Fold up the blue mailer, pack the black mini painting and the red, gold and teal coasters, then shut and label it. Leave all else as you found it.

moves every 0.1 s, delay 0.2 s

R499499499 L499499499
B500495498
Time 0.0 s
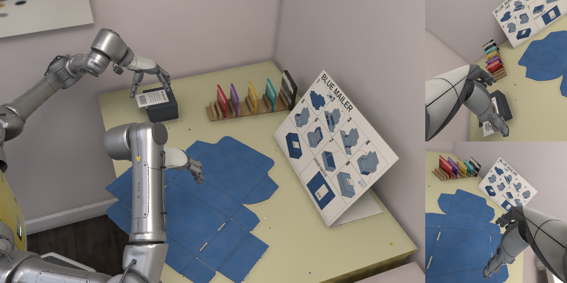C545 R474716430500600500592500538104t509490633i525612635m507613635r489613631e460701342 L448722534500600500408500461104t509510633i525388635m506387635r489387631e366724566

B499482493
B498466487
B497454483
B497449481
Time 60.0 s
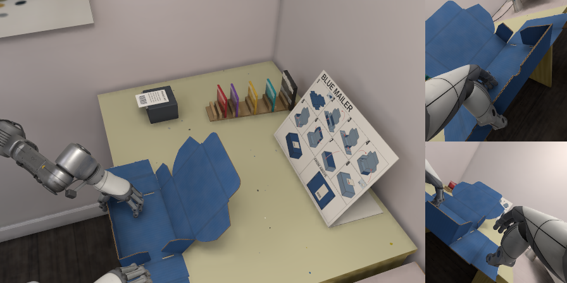C545 R448747370545580539566440546061t512512634i525589635m506589636r489590631e346726277 L430763439494600501400494505079t511497634i525401635m506401635r489400632e336731487

R506542491505499492500 Lm501495503
R514535497505500494500
R520522503
R522508507501500499500
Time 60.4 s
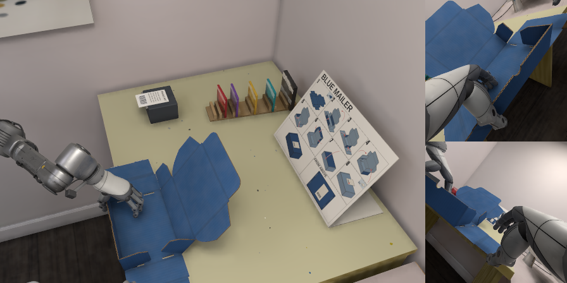C545 R448759365555571544555430545061t512512634i525589635m506589636r489590631e335732288 L430763439494600501400494505080t511497634i525401635m507400635r489400632e336731486

R520496508 Lt500500499m500495502
R513486507
R506478505
R502473504 Lt500500501
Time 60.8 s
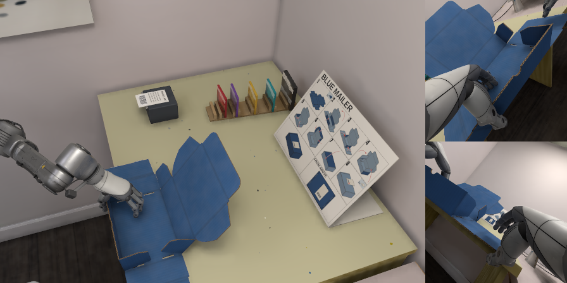C545 R457763368557568547553426543061t512512634i525589635m506589636r489590631e342735295 L430763439494600501400494505079t511496633i525401635m506401635r489400632e336731486

R500470505
R498468509t500502501 Lt500500501
R496467513
R494468517t500503501
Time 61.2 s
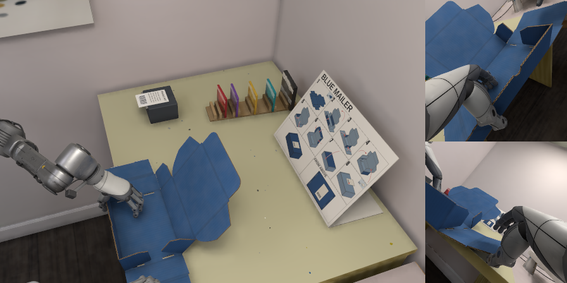C545 R458752369557568546553427543063t512510634i525589635m506589636r489590631e345733289 L430763439494600501400494505080t511497634i525401635m506401635r489400632e336731486

R493470522t501504500
R492474528t501505500 Lm501496502
R492479532501500501500e516503507
R492484535502500503500e518505512 Lt500499500
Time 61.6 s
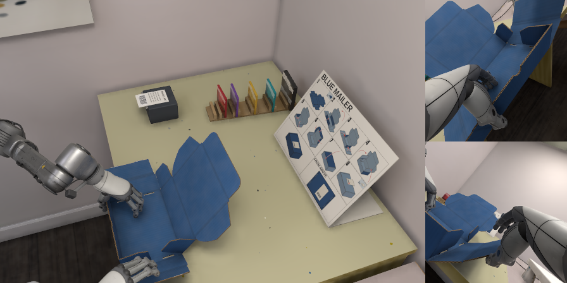C545 R456740377557568546553427543063t512511634i525589635m506589636r489590631e350733288 L430763439494600501400494505080t511497634i525401635m506401635r489400632e336731486

R493489535503500505500e516507517 Lm501496503
R494492532503499505500e513508519
R495494527503499505500e510507517 Lt500499500m501496503
R497497517503500503500e506504512
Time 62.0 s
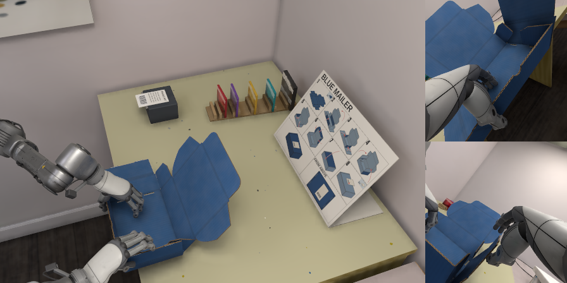C545 R452733391554569548557428540060t512513634i525589635m506589636r489590631e356735294 L430763439494600501400494505080t511497634i525401635m506401635r489400632e336731486

R499498509502500502500e503502506
Rt500502499e501501502
hold
R500500499
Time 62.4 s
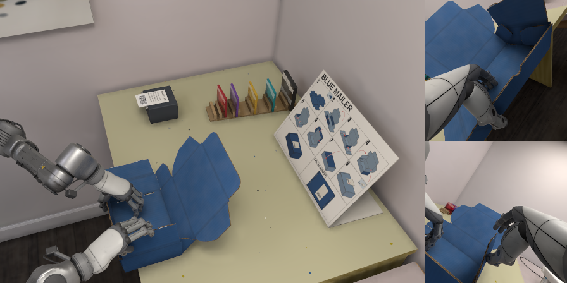C545 R451732397550570550560430539061t512513634i525589635m506589636r489590631e358736297 L430763439494600501400494505079t511497634i525401635m507401635r489400632e336731486

R500500496499500499500
R499501489498500497500t500501500
R498502481498500496500
R496503473497500496500
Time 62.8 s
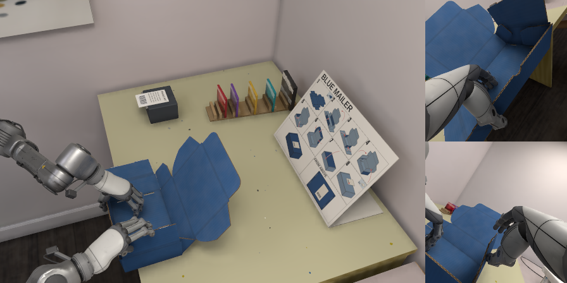C545 R451732396551570550559430539060t513513633i525589635m506589636r489590631e358736296 L430763439494600501400494505079t511497634i525401635m507401635r489400632e336731486

R493505468495500497500
R488506467494500500500t500499501 L497511500
R484506470494500502500t500498501
R485504479495500503500
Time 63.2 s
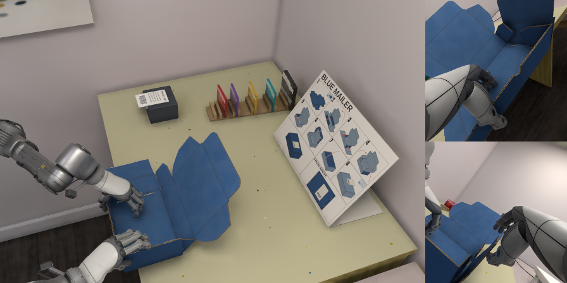C545 R449734384554570546555429543059t513514634i525589635m506589636r489590631e351731285 L430763439494600501400494505079t511497634i525401635m507401635r489400632e336731487

R489503488497500503500t500499500
R494502495 Lm500495502
hold
hold
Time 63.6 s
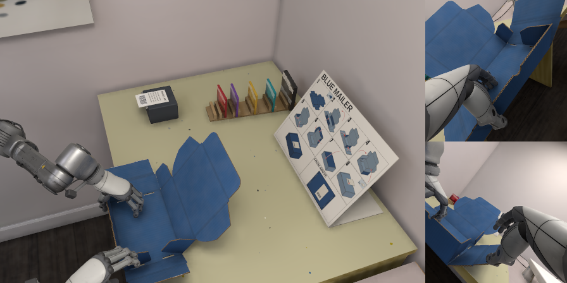C545 R444736376551575542558434547061t512512634i525589635m506589636r489590631e347727278 L430763439494600501400494505079t511497634i525401635m507401635r489400632e336731486

hold
R500500504498500503500t499497500i500504500m500504500r500504500
R500501509496500505500t499493500i500507500m500507500r500507500e526494493
R499502516492500509500t499492500i500509500m500509500r500509500e543491494
